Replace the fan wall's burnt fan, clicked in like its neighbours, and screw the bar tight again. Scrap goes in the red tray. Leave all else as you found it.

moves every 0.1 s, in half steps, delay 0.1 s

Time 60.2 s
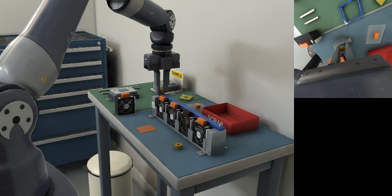C519 R510578490500600500588500547018e468485424

R499498497499388502500
R499498497499388502500
R499498497500390500500
R499498497500390500500
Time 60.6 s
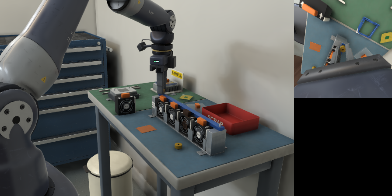C519 R510578490500600500524500597018e468485424

R499500497497388501500
R499498497500394500500
R499496497500420500500
R499494497500448500500
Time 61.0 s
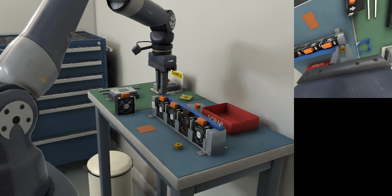C519 R510578490500600501448500585018e468484423

R499494497500474500500
R499494497500492500500
hold
hold
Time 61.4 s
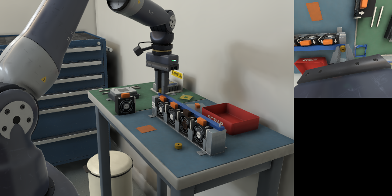C519 R510578490500600500434500575018e468484423

R499496497500516500510
R499498497500538500509
R499498497500570500500
R501500498500596500500
